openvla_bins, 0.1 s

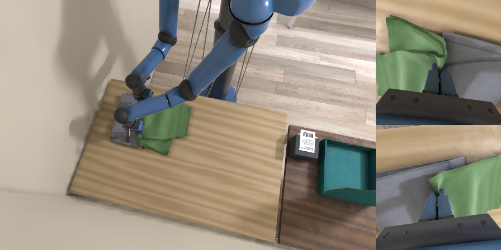R -216 -127 1322, 19 36 92, 97 10 -23, 7. L -253 36 1265, 19 36 92, -96 -12 24, 8. Base. Camera 1280, -2 -33 -94

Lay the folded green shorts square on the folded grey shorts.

128 128 128 128 128 128 17 128 128 128 128 128 128 19 132 123 128
